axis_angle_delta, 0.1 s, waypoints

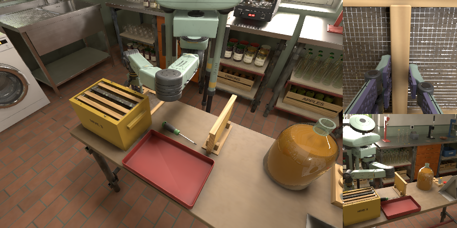R 290 -297 30, 0 0 -100, 43 90 0, 21. Base. Camera 1078 -5 686, -70 -9 -71, -12 99 -1

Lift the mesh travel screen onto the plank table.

position: 0.0 0.0 -0.1; rotation: 0.20 0.96 0.19 0.2; gripper: 4.4
base: 0.0 0.0 0.0
